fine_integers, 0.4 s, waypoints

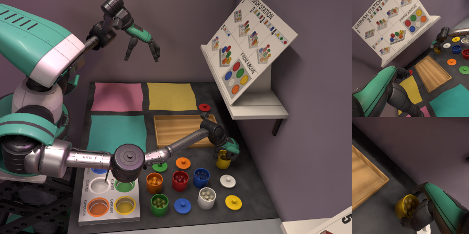R 757 -47 824, -1 0 -100, 98 18 -1, 53, tips 15 11 124, 24 80 125, 6 80 125, -10 41 58, -21 40 52. L 417 202 1138, 0 1 -100, -100 -1 0, 96, tips 15 12 123, 21 -106 124, 4 -106 125, -13 -107 122, -28 -104 102. Base. Camera 381 -820 1694, 15 76 -64, 99 -12 10
75749,-4667,82447,-20094,-24074,36,5342,1538,1122,12432,2372,7956,12541,631,7974,12512,-1001,4097,5759,-2119,4016,5225,41749,20219,113789,-22297,22090,81,9600,1508,1203,12308,2109,-10568,12423,398,-10621,12529,-1253,-10690,12154,-2814,-10438,10222,0,0,0

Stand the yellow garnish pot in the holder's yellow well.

73367,-4800,85778,-20096,-24076,25,3847,1620,2709,12240,2294,7212,12454,625,7121,12328,-1043,4137,5692,-2119,4116,5125,41706,20209,113812,-22294,22087,76,9600,1508,1203,12308,2109,-10568,12423,398,-10621,12529,-1253,-10690,12154,-2814,-10438,10222,-2,1,1
